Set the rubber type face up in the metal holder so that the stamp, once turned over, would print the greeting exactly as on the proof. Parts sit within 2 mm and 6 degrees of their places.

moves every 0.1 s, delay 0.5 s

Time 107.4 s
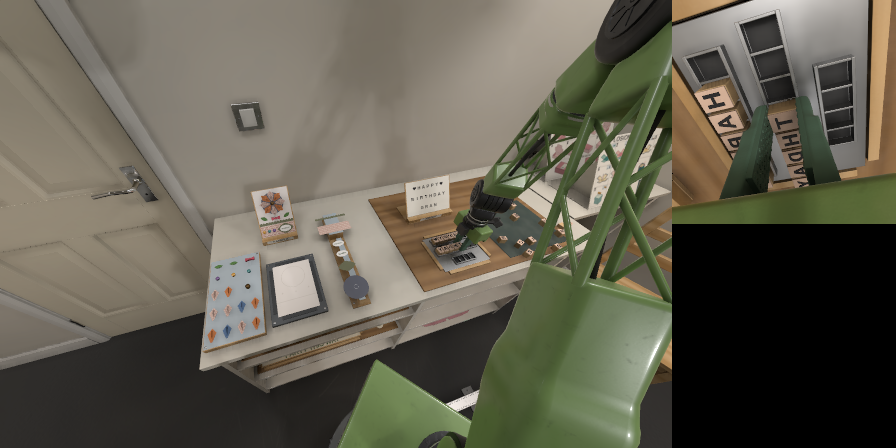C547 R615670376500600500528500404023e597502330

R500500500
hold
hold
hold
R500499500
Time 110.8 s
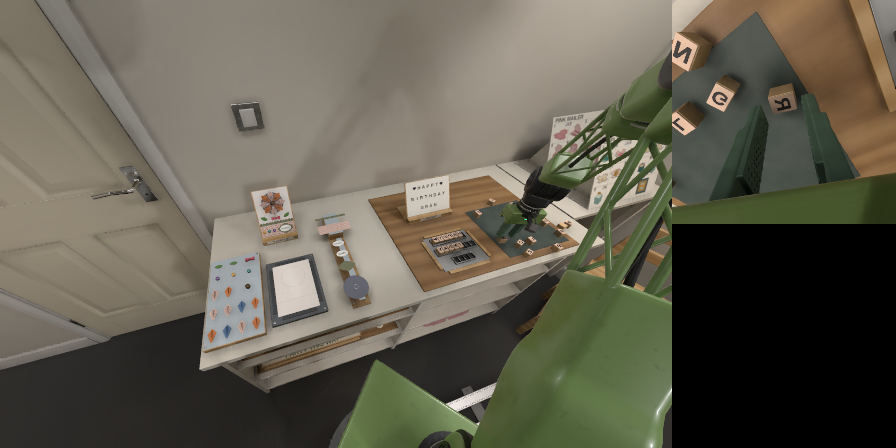C547 R659665385500600500400500504033e621509327

R500505501500499500467
R500502500
hold
hold
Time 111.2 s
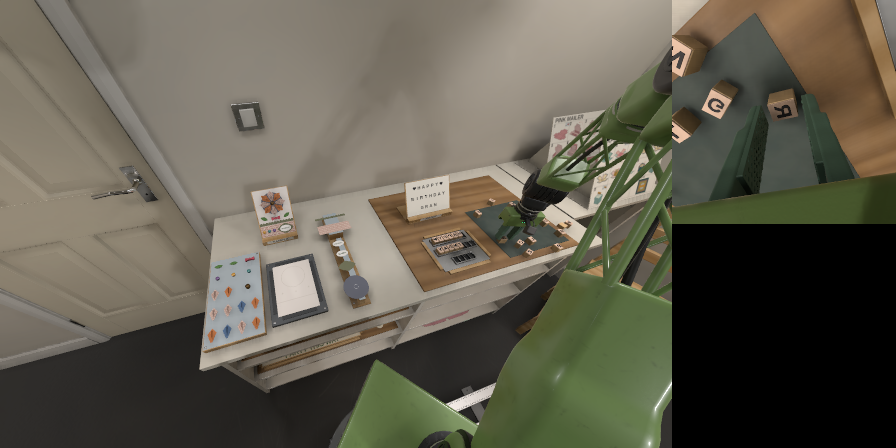C547 R659668384500600500400500504033e622511328

hold
hold
R500498500
R500492500
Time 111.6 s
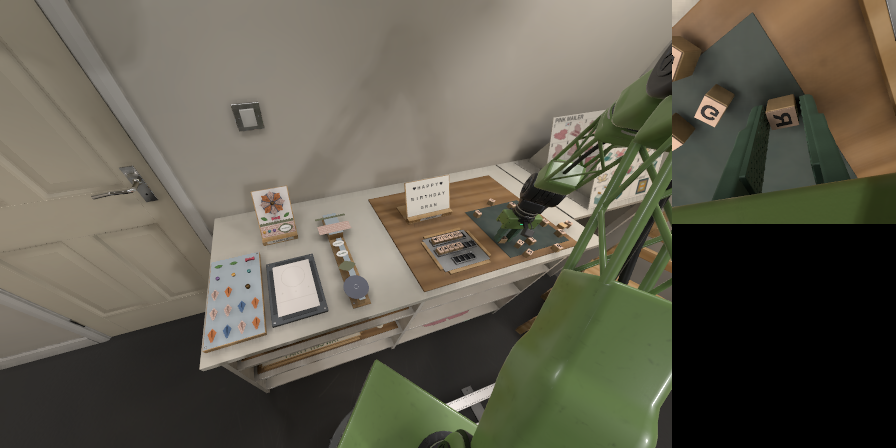C547 R659671384500600500400500503023e623512329

R500484500500501500500
R498477500500503500500
R493474499500506500500
R483481497500514500500
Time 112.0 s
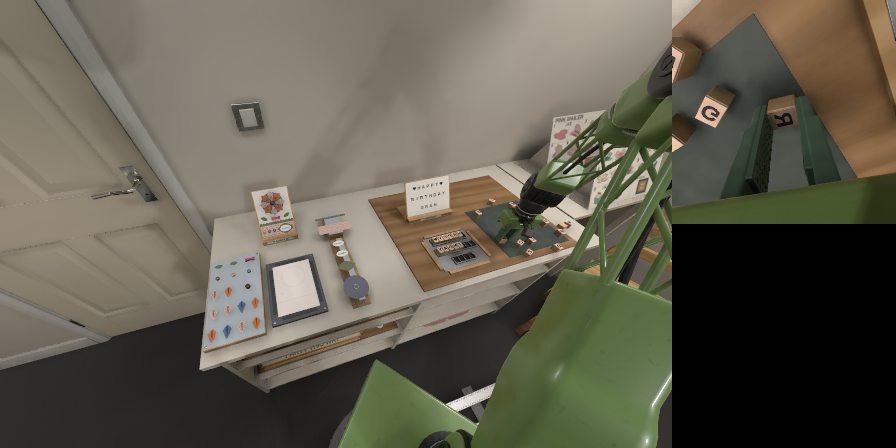C547 R659671384500600500400500503023e623512329

R474490495500523501500
R467496494500530501500
R463499493500534500500
R461499493500535500500
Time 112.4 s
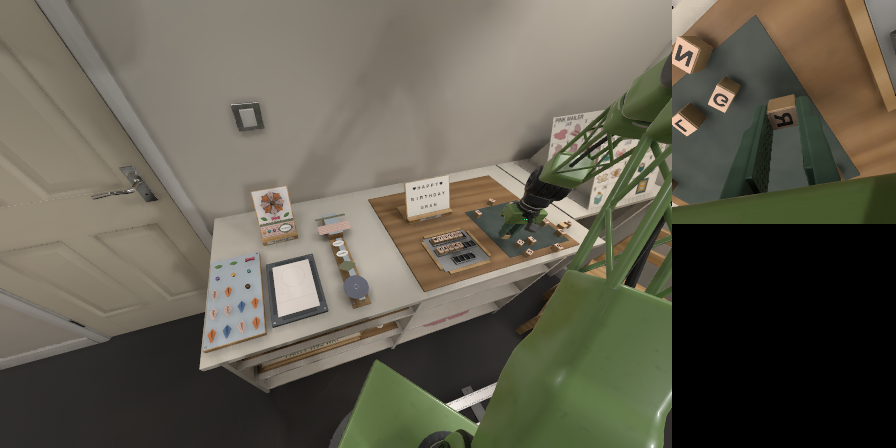C547 R658661384500600500400500508023e619507325

R461500493500535500500
R462500493500535501500
R464504494500533501500
R468510494500530501500
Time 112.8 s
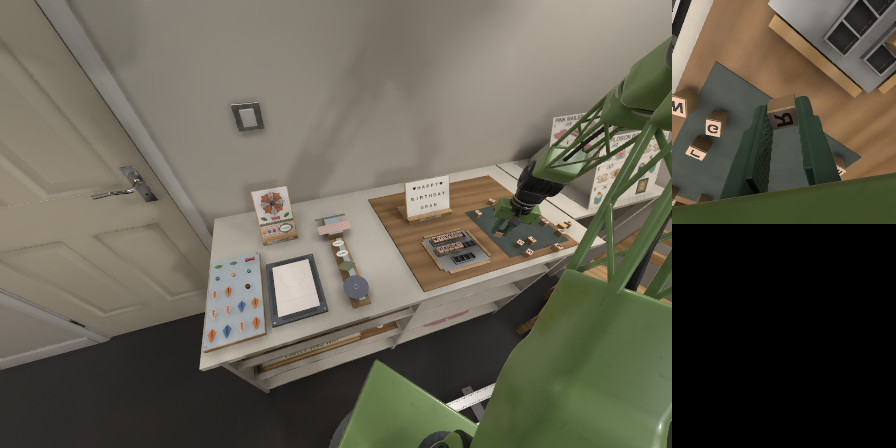C547 R644659382500600500413500549023e610501323

R476511496500522500500
R484508497500514500500
R492504499500507500500
hold
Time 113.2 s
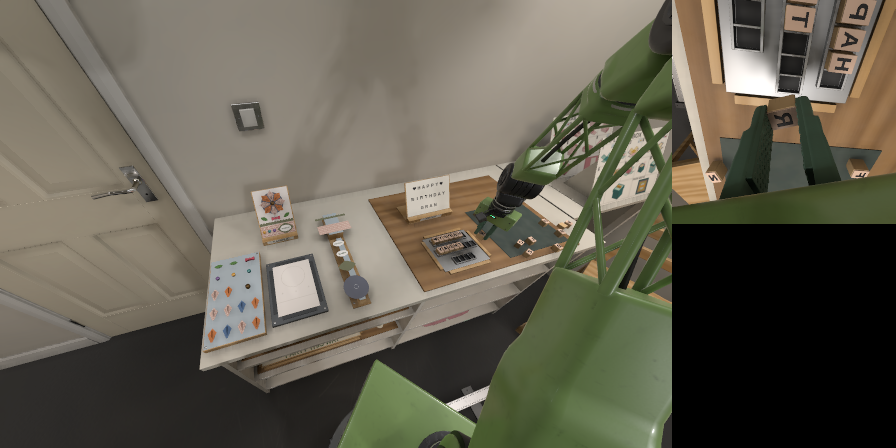C547 R627659379500600500450500586023e601498323

hold
R500506499499500501500
R499511499
R499511500
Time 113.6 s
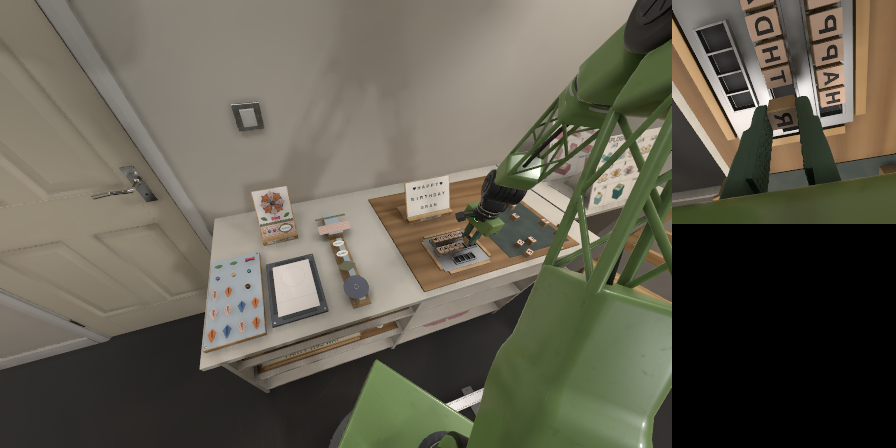C547 R620663377500600500472500596023e597498325

R499507500
R500506501
R501507501
R500506500
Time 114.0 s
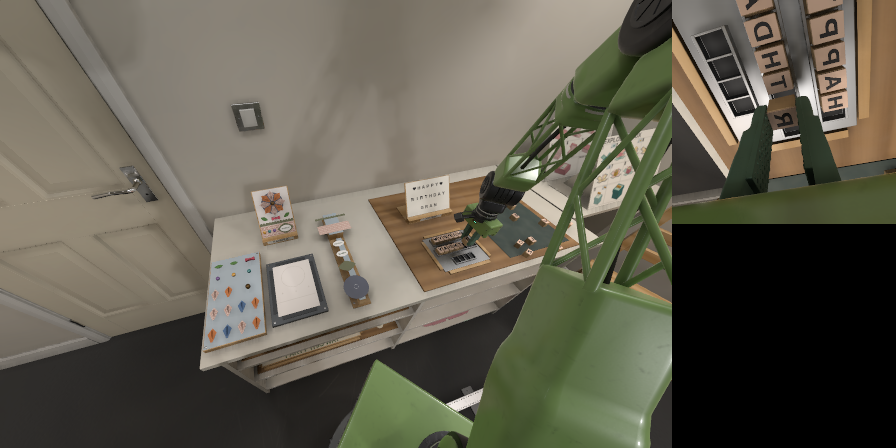C547 R619665377499600499472500596023e598500327

R500506500
R500504500
hold
hold
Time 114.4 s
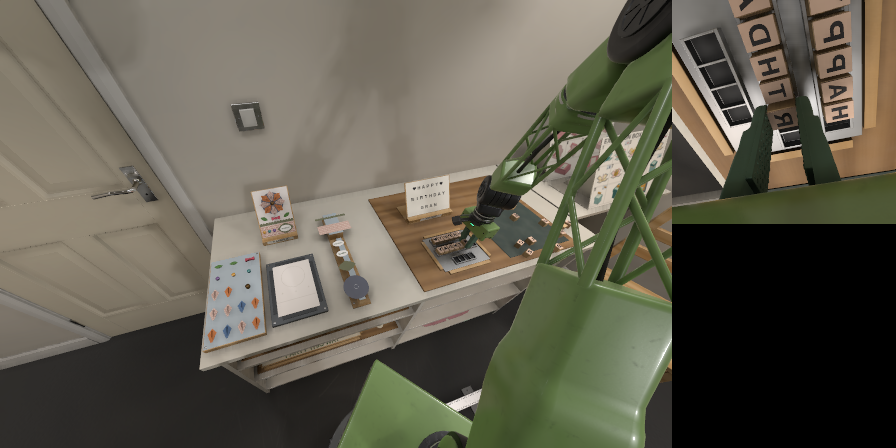C547 R619668377500600499472500596023e599502329

R500501500500500500510
hold
hold
hold
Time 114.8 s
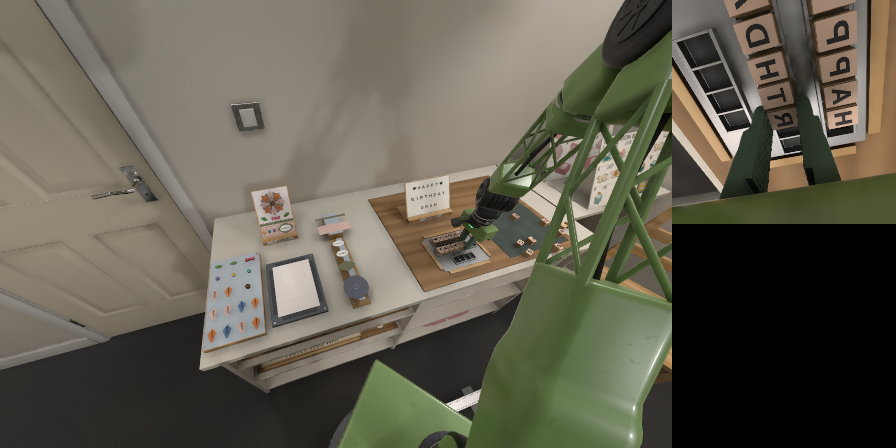C547 R619670377500600500472500596023e600503331

R500496500
R500487500
R501480501
R503475503
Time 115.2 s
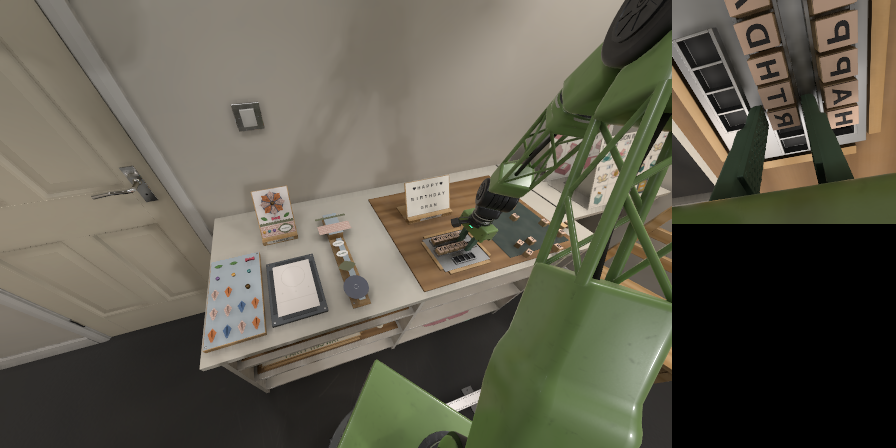C547 R619670377500600500472500596033e600503331

R509477509500498500500
R516485518499496499500
R525494529499494499500
R533499537499492499500
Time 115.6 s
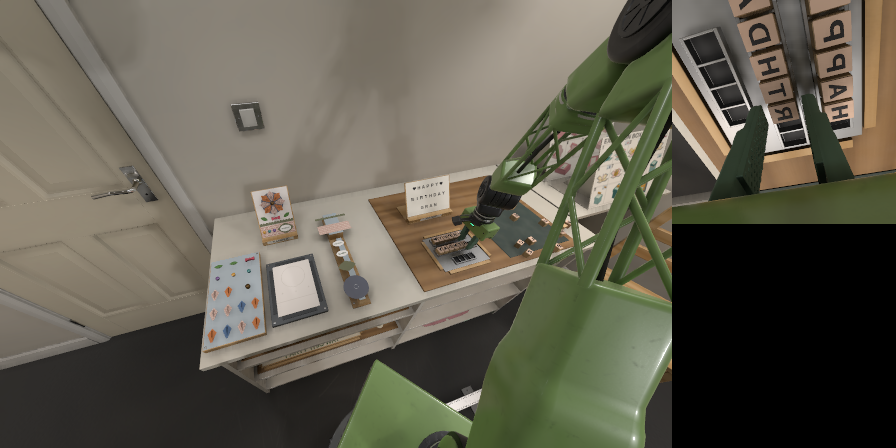C547 R620665378500600500472500596033e598500327

R538500541499491499500
R538501543499491498500
R538500543499492498500
R538500543499491498500
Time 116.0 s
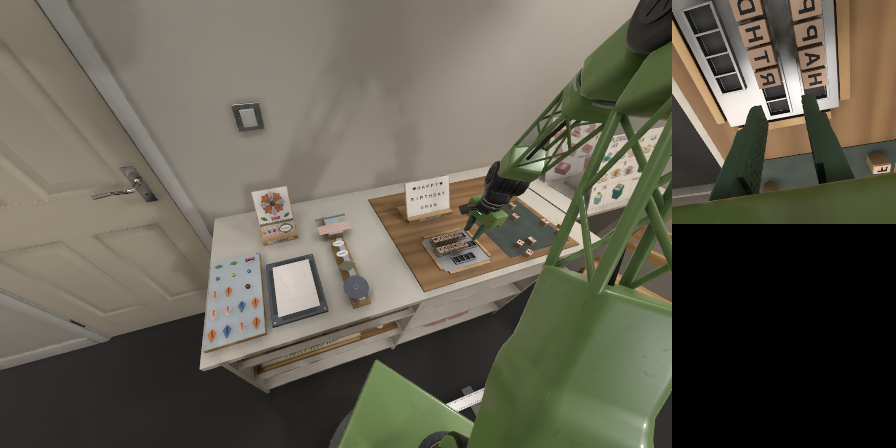C547 R627658385500600499466501594033e600500326

R539501543499491499500
R539500542499491499500
R538503542499491498500
R537507543499491498500
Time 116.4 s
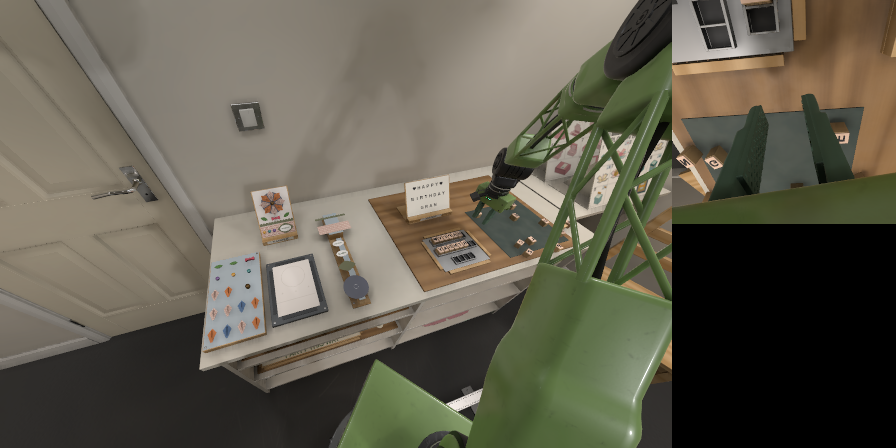C547 R643658404503600497454504589033e608510335

R535510540499492498500
R530513532499494499500
R521512523499495499500
R514510516500497499500
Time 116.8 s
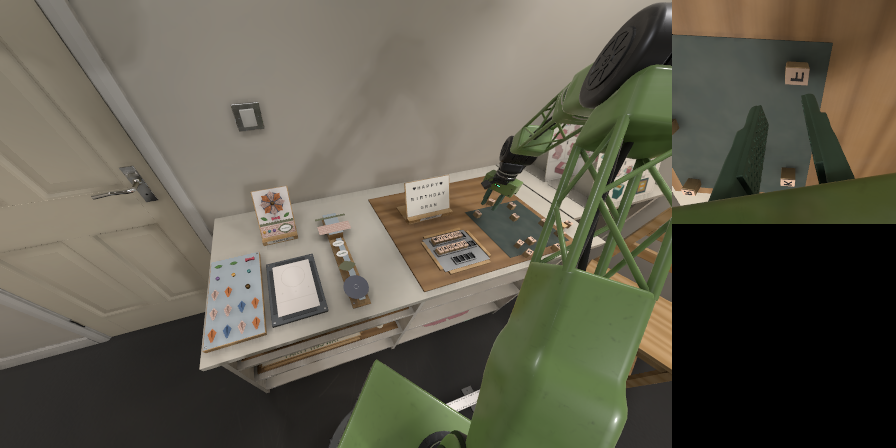C547 R661658422505600495442507582033e616523345

R507506509501498499500
R503502503
R500500500500500500500
R500500500
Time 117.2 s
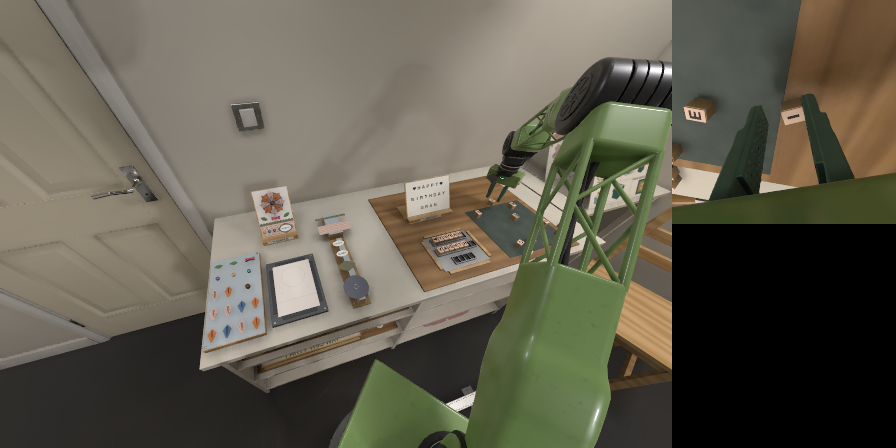C547 R673663437506600493435510575033e623538355

hold
R499501499
R498503498
R499505498
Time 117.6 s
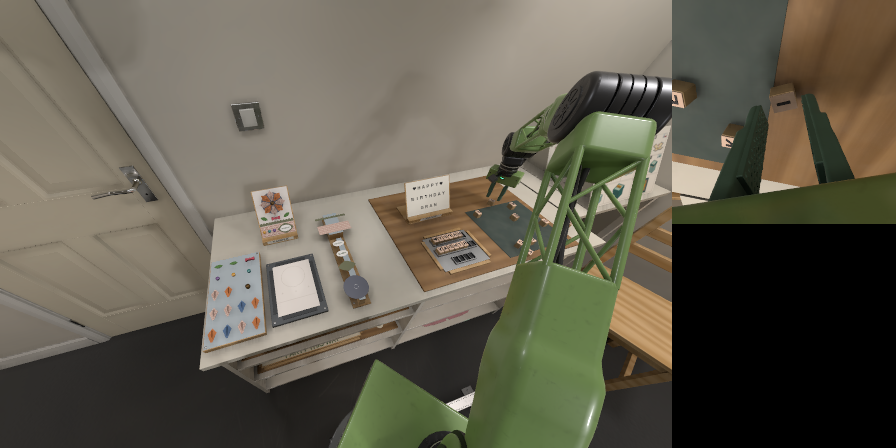C547 R675664439507600493433510574033e625541356

R500507499499500500500
R500509499
R500511499
R500510499
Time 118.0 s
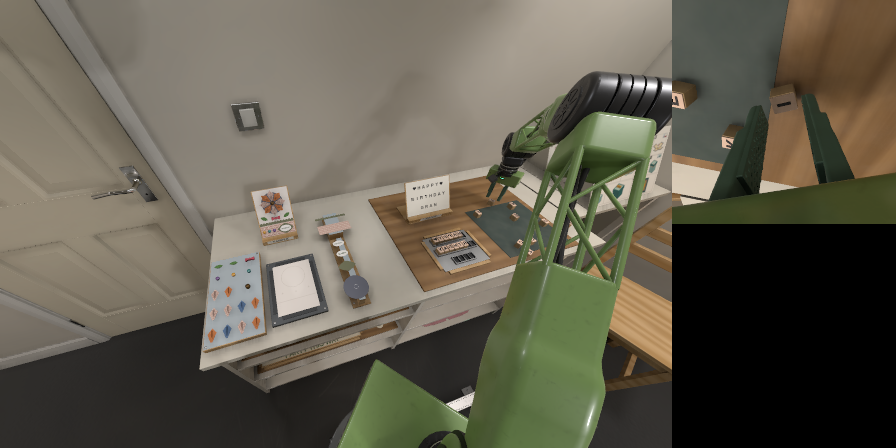C547 R675665439507600493434510574033e625541356

R500506500
R500502500500500500467
hold
hold
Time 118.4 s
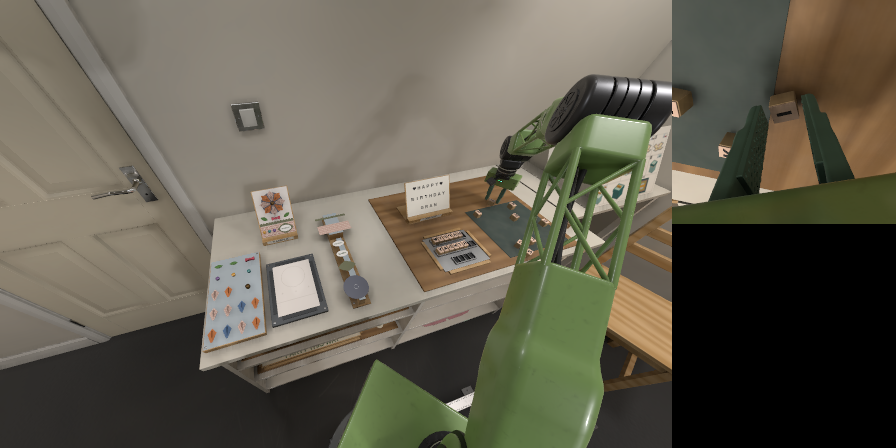C547 R675669438507599492433510574033e625543357

hold
hold
hold
R500496500
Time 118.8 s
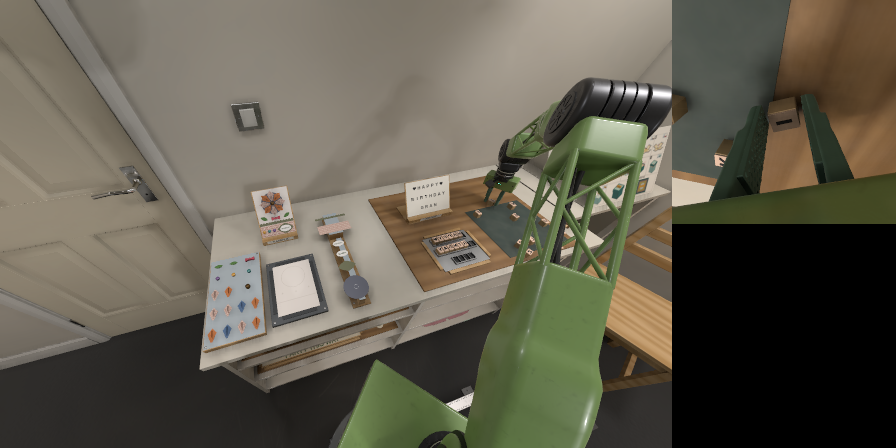C547 R675671438507599492433510574024e625544358

R500489500
R500480499500499500500
R498475498500497500500
R494477493500491501500
R489485487499483502500
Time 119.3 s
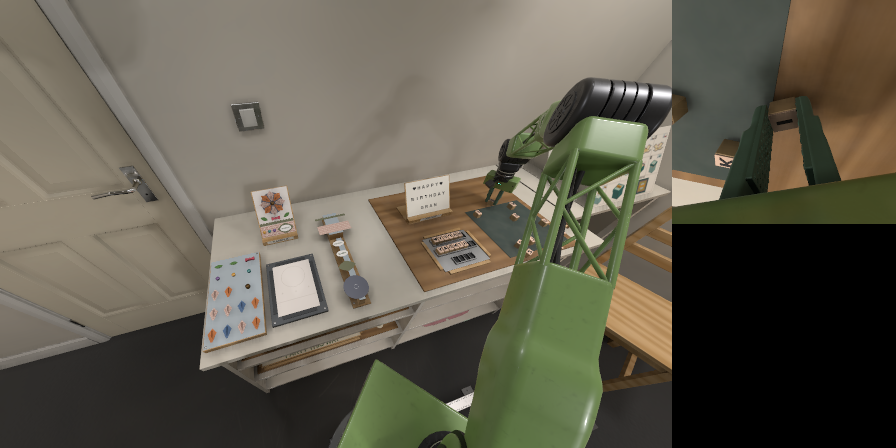C547 R675671438507599492434510574023e625543358

R483493479499474503500
R477498473499465503500
R474498469498461503500
R474500469498460503500
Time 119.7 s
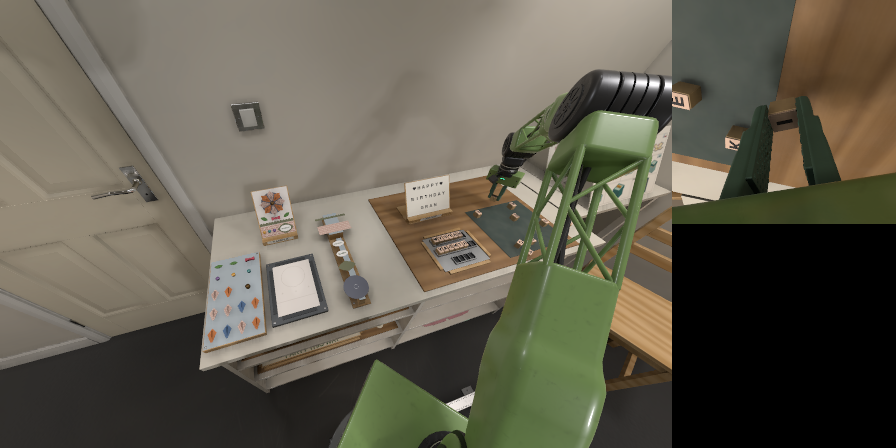C547 R675663437507599492432510573023e624539355

R474501469499459504500
R474499468499459504500
R474499469499460503500
R474500470499460503500
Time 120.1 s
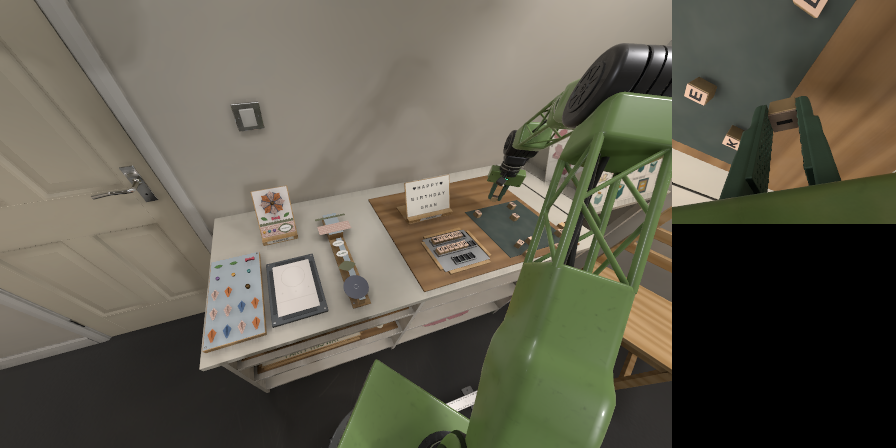C547 R666659427506600494406508534023e618526347

R474500470499461503500
R475500471499461502500
R475500471499461502500
R475499470500461502500
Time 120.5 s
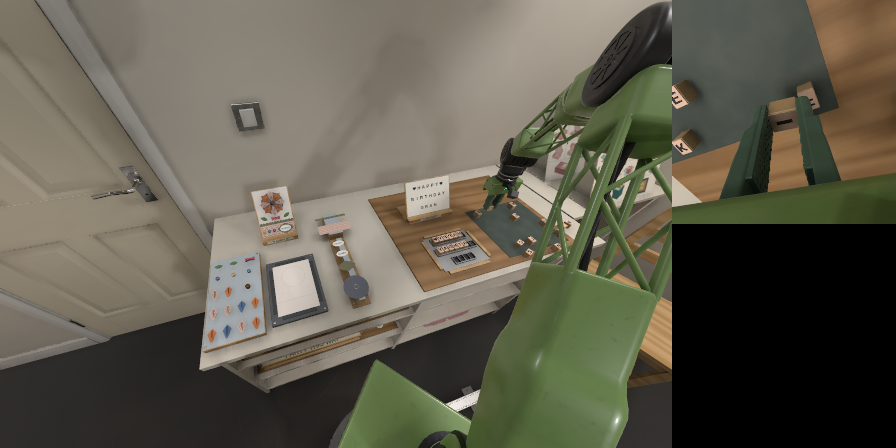C547 R654659413504600496404503473023e613516339

R475500470500461502500
R475500470500461502500
R476501471500463502500
R479504475500468502500
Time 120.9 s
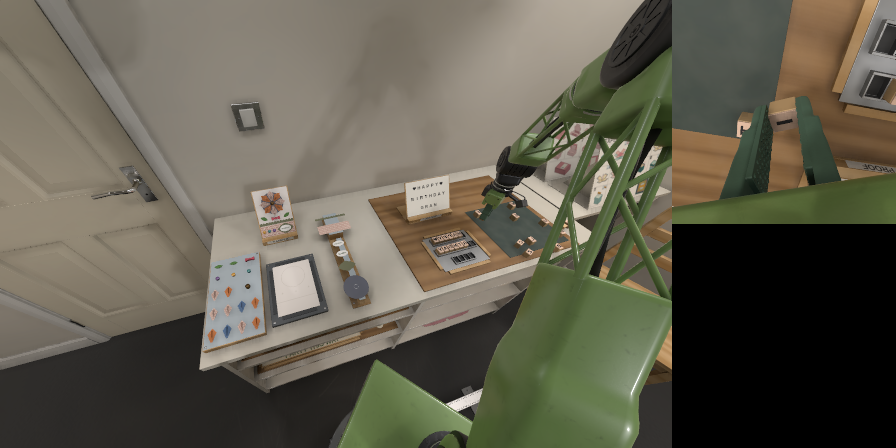C547 R644659402503600497431500428023e608509334

R483509481500474501500
R489510487500482500500
R493506491500489500500
R497503497500495501500
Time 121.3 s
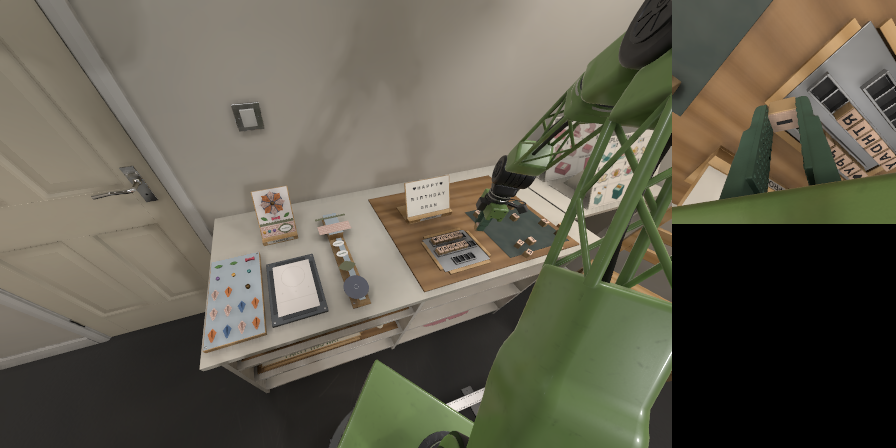C547 R632659387501600499491499400023e602501326

R500501499
R501500500500500500500
hold
hold
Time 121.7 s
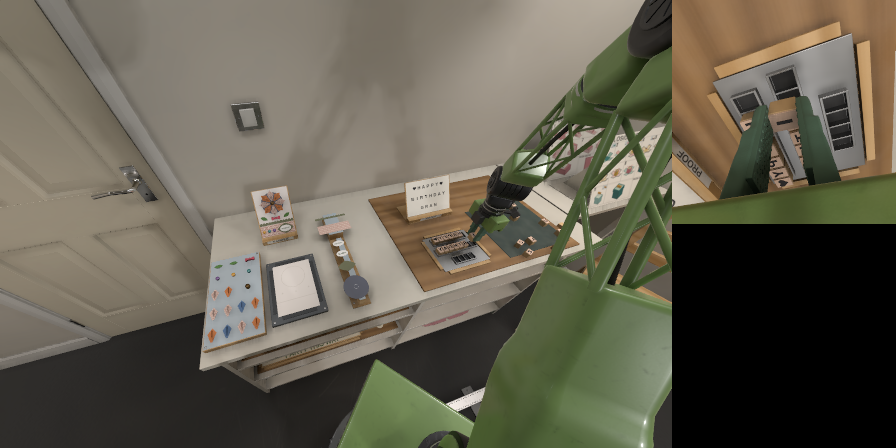C547 R626662380501600500523500403023e601500326

R500505500
R499510500
R500511501
R500508500
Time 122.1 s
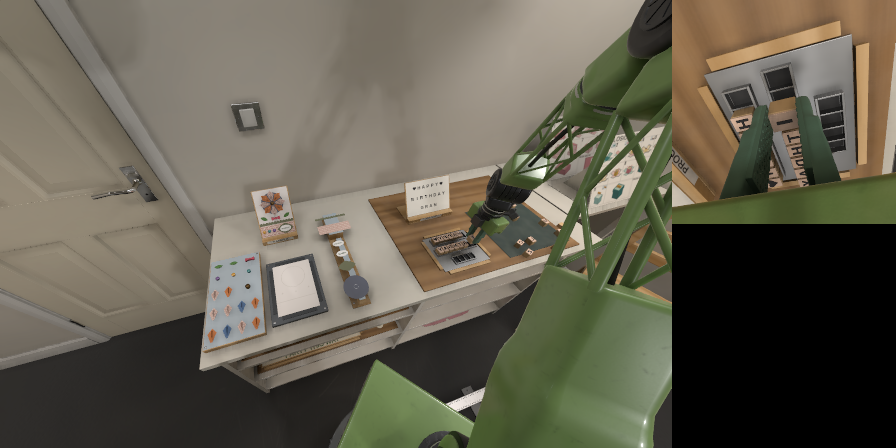C547 R625663379500600500528500404023e601500326

R500507500
R500506500
R500506500
R500507500
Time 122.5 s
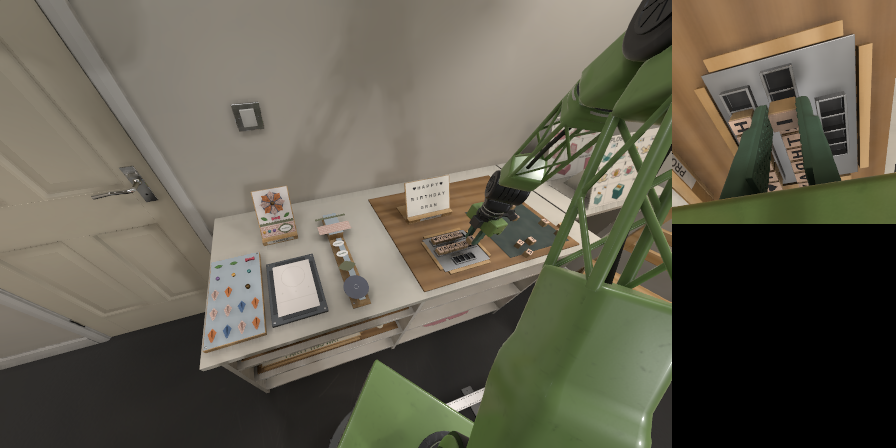C547 R625666379500600500528500404023e601502328

hold
R500501500
hold
hold
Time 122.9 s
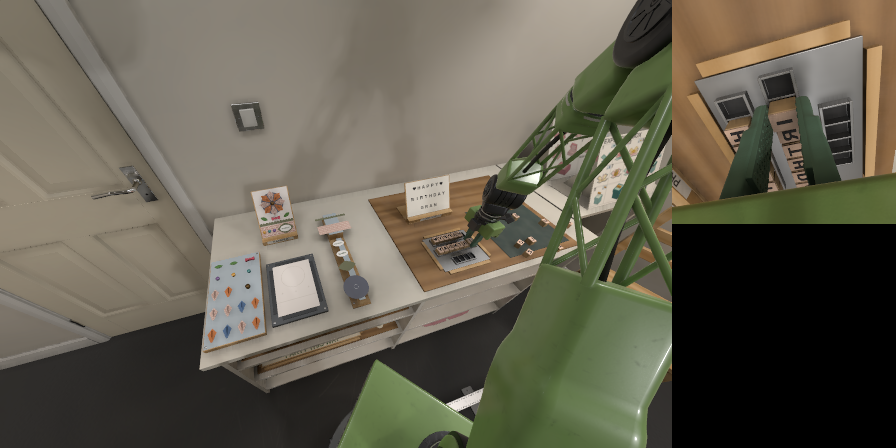C547 R625668379500600500528500404023e602503330

R500501500500500500510
hold
hold
hold
R500498500
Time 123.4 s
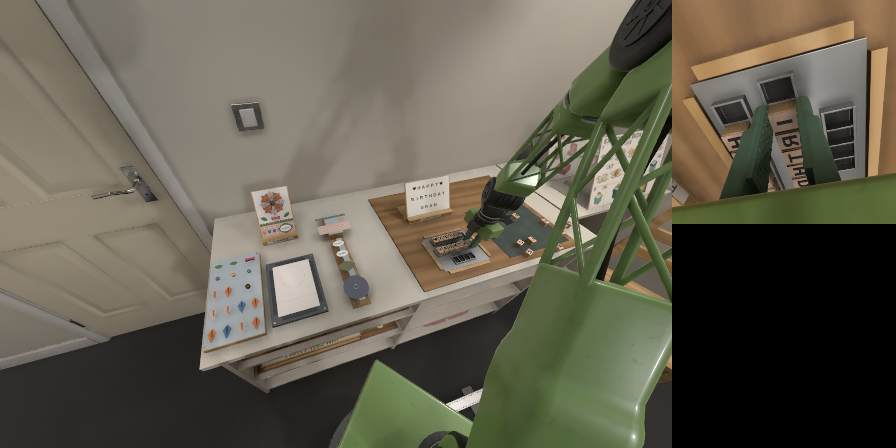C547 R625670379500600500528500404023e603504330

R500492500
R500484500
R503477500
R507474500
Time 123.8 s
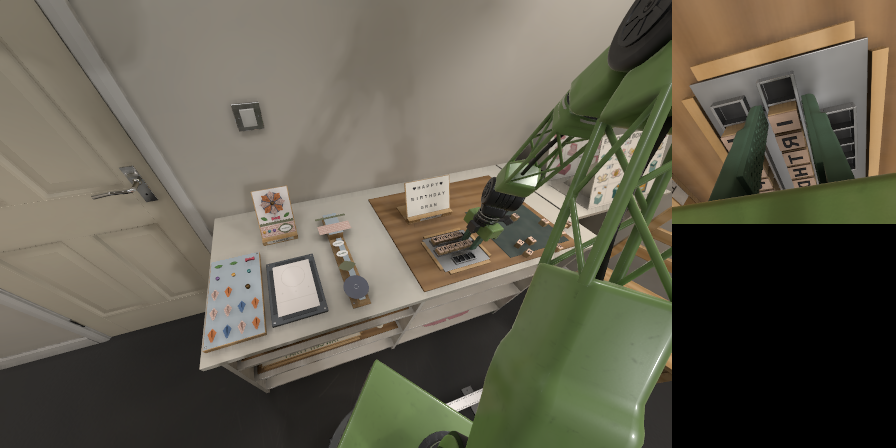C547 R625670379500600500528500404033e603504331

R518481499
R530490498
R544497498
R552499497
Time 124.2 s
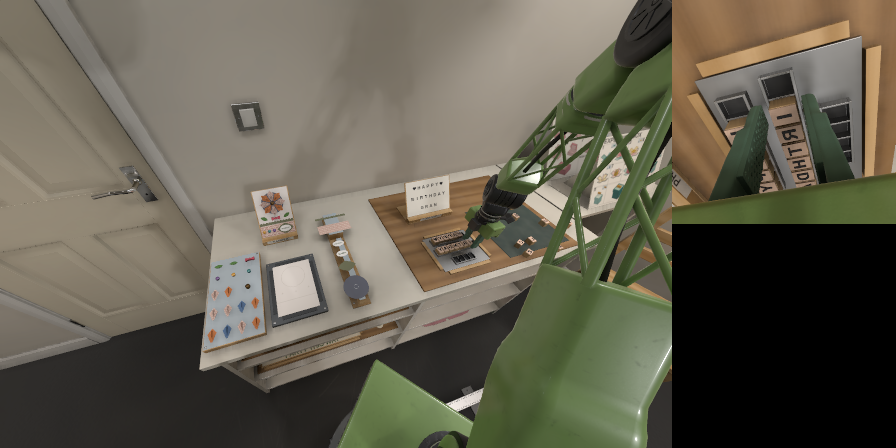C547 R625665379500600500528500404033e601500326

R556500497
R556500498
R555500497
R556501497
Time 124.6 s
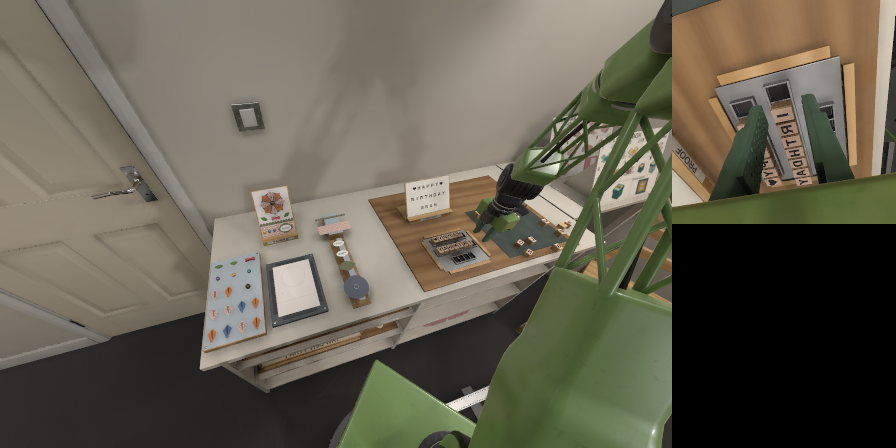C547 R635658378500600500528500404033e607499321

R556500497
R556502497
R555506497
R554510497
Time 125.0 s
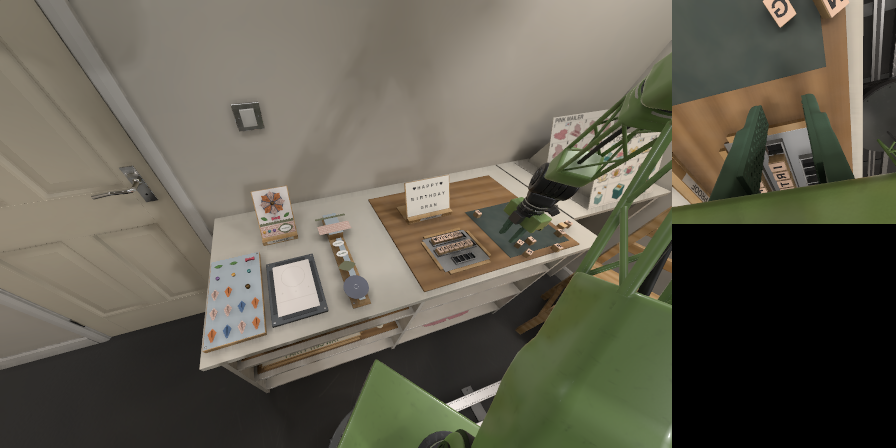C547 R660658377500600500528500404033e621504319

R547513498
R537514498
R525511499500501499500
R515508499
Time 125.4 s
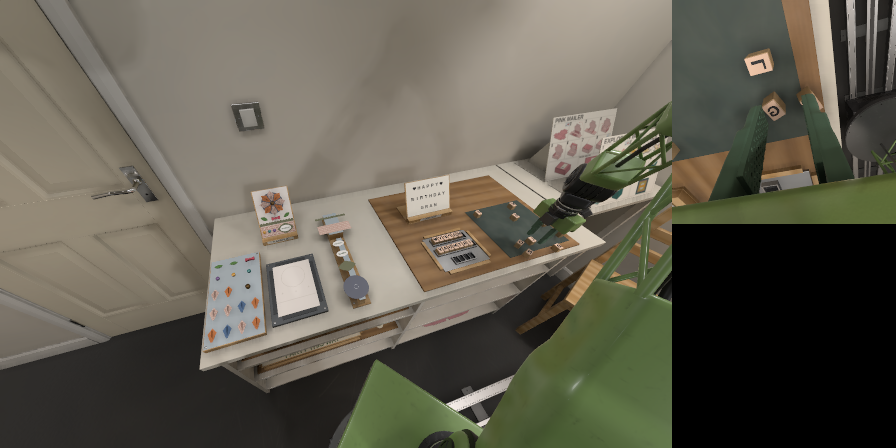C547 R684658376499600500528500404033e636510317

R507503500
hold
hold
R499504500
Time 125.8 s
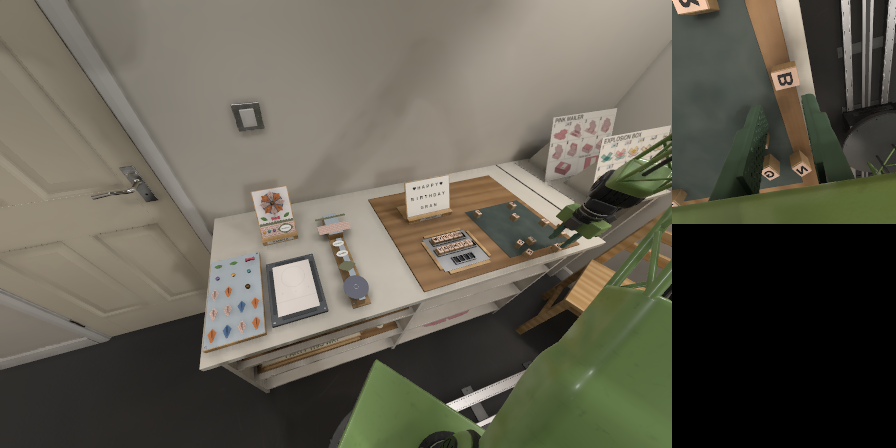C547 R703664374499600500528500404033e647518318

R499509501
R500512501
R500512500
R500509499
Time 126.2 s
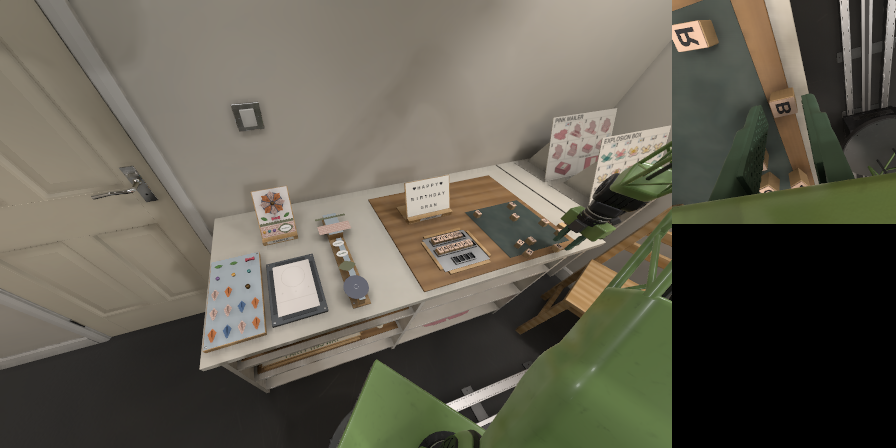C547 R706665374500600500527500404033e648519318

R500504500500500500467
R500501500
hold
hold
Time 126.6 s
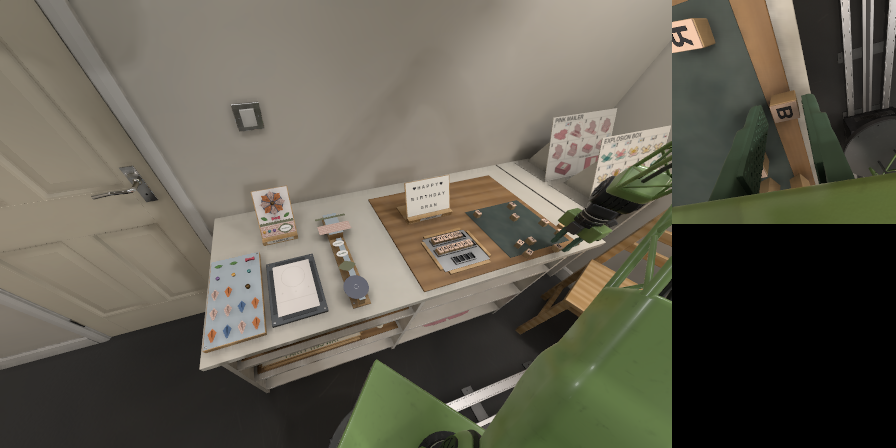C547 R706669374500600500527500404033e649522320

R500499500
R500492500
R499484500
R497477500
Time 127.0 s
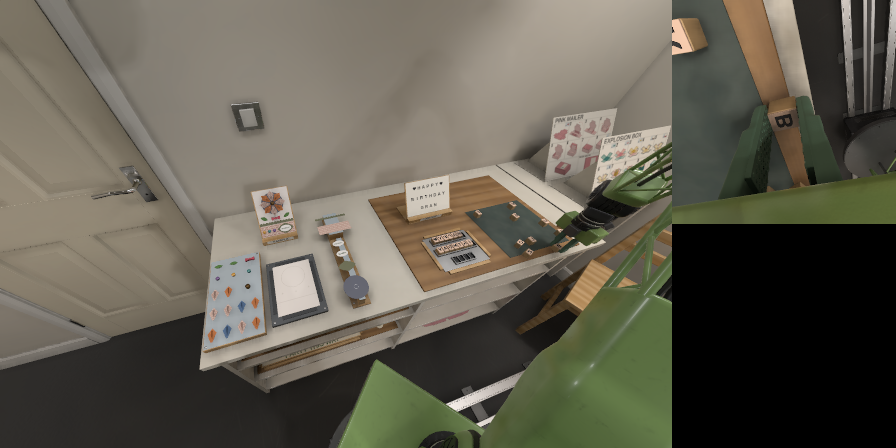C547 R706671374500600500527500404023e650523320

R492475501
R480480502
R466488502
R452495504
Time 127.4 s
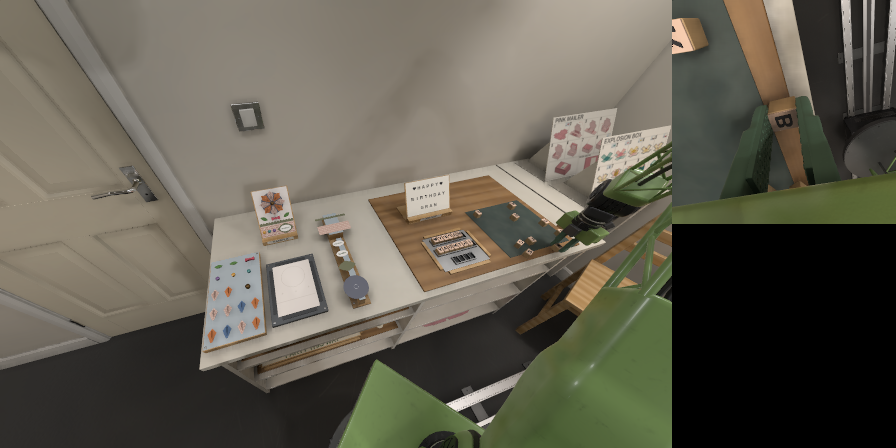C547 R706669374500600500527500404023e648520319

R443498504
R438500505
R438500505
R438500504
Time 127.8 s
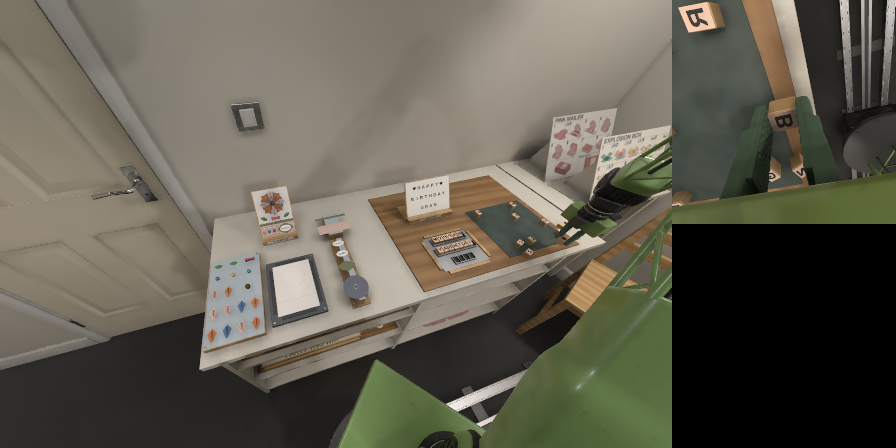C547 R699660375500600500527500404023e641513317

R438500504500499501500
R438500504
R440501505
R448504504
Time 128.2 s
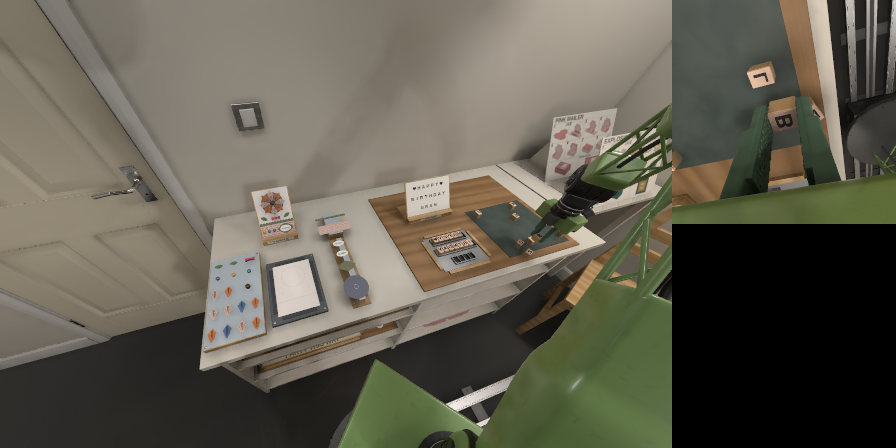C547 R674659377501600500527500404023e626506319

R459509503
R473509502
R484507502
R492504500
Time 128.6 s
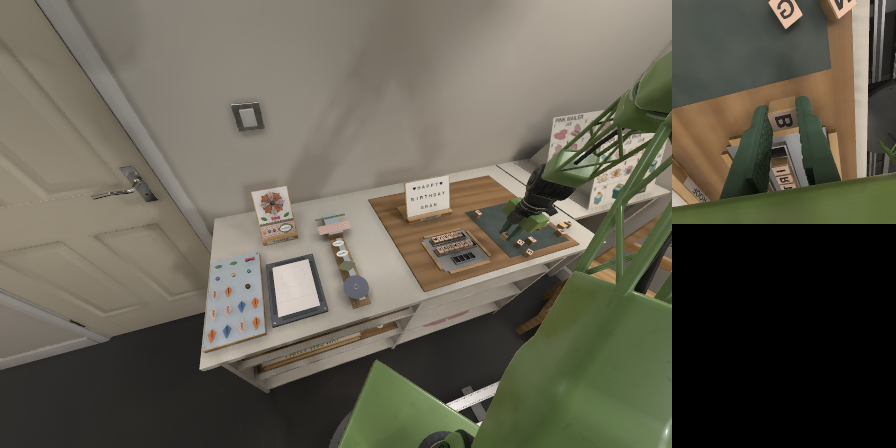C547 R647659379500600500528500404023e610501322

hold
R500500500
hold
R500501500
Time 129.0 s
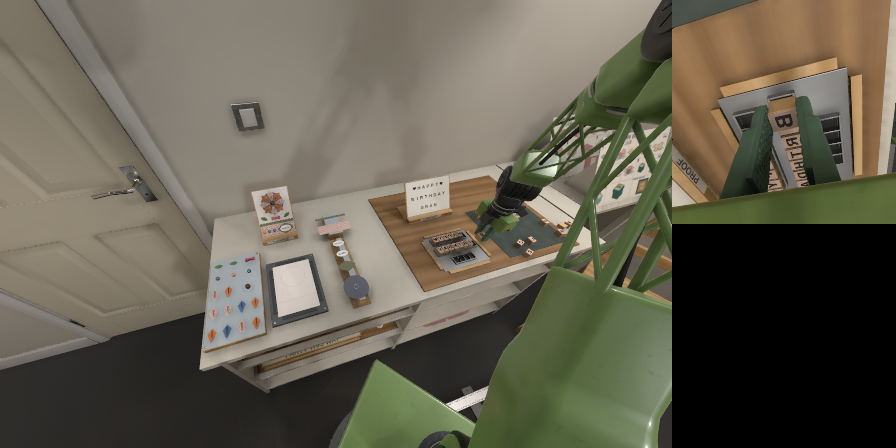C547 R631662380500600500528500404023e604501326

R500506500
R500510500
R500511500
R500508500
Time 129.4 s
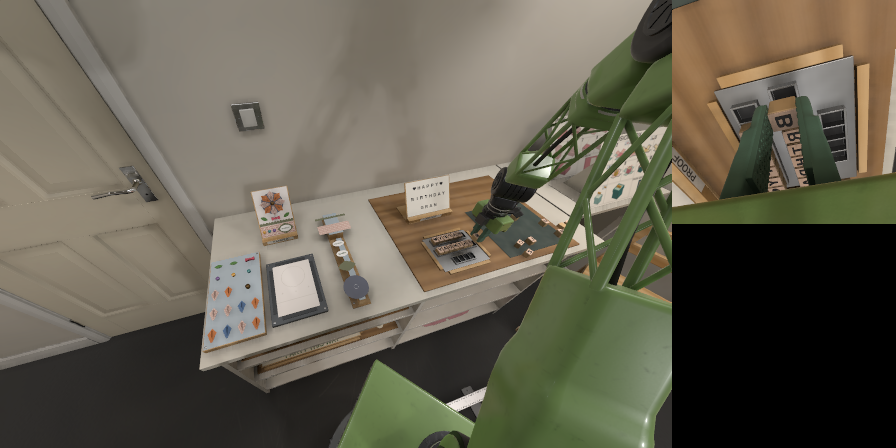C547 R629663380500600500528500404023e603501326

R500506500
R500505500
R500506500
R500507500
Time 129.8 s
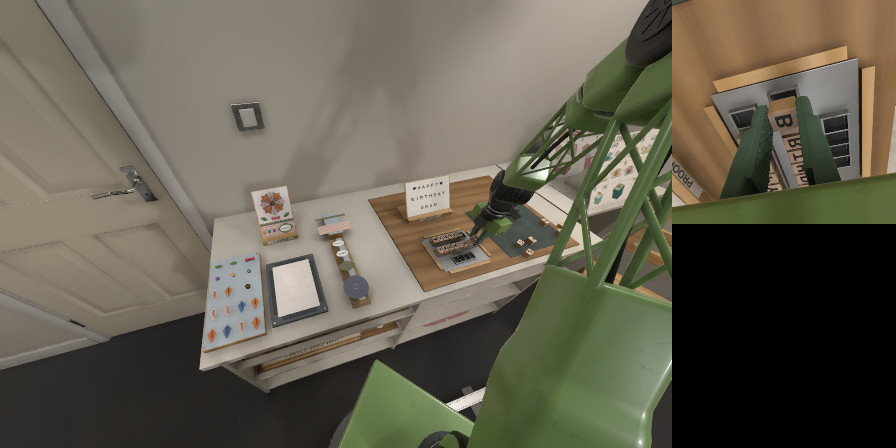C547 R629666380500600500528500404023e604502327

R500505500
hold
hold
R500501500500500500510
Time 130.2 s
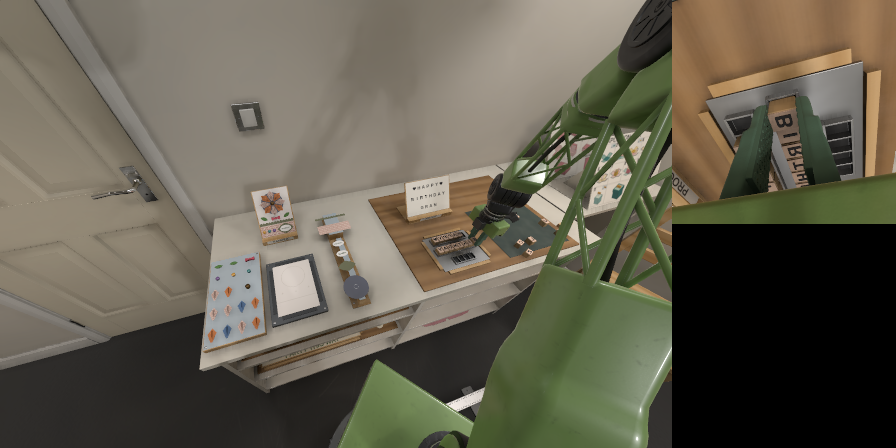C547 R629669380500600500528500404023e605504330

hold
hold
hold
R500496500
R500488500
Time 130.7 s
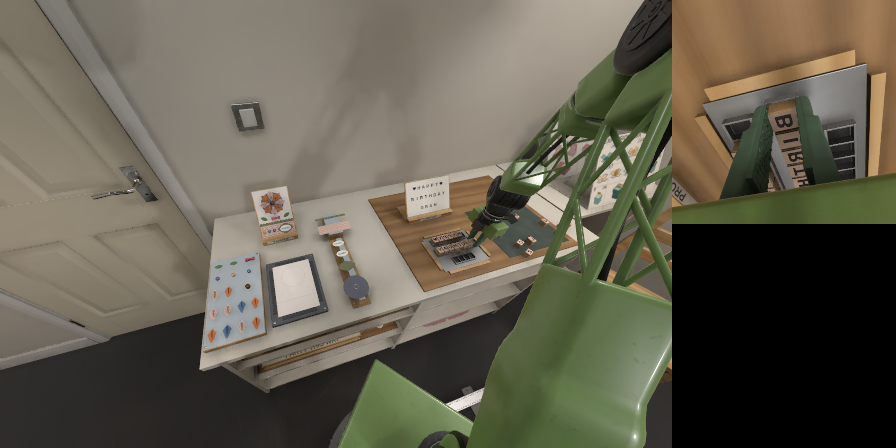C547 R629670380500600500528500404023e605505331

R501480500500501500500
R504474500500503500500
R512477499500510500500
R524486499500519500500
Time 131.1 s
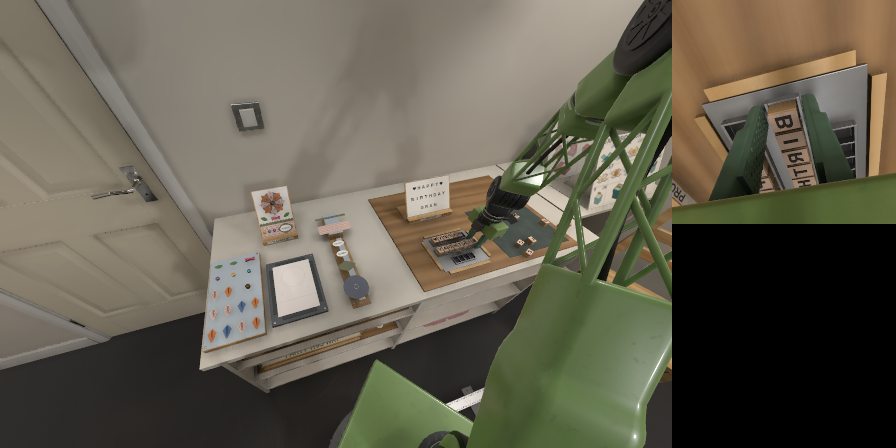C547 R629670380500600500528500404033e605505330

R536494499500528500500
R547497499500537500500
R553502498500542500500
R555507498500543500500
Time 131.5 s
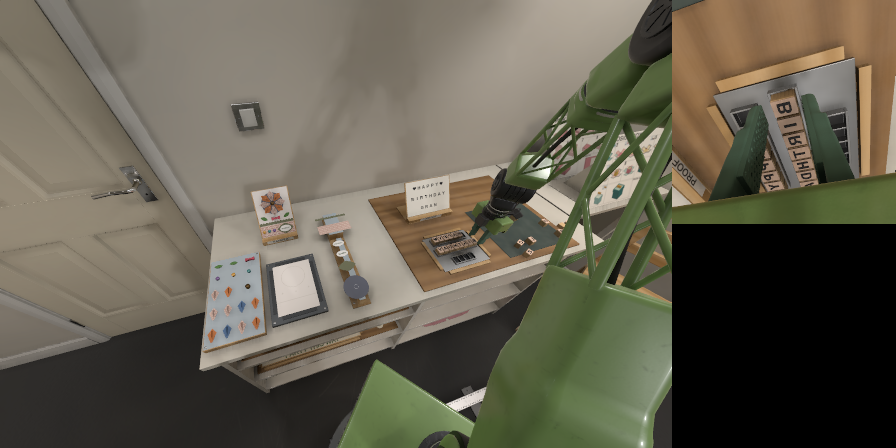C547 R631661380500600500524500403033e604500324

R549511498500539500500
R541512499500533499500
R530512499500524499500
R519509499500515500500
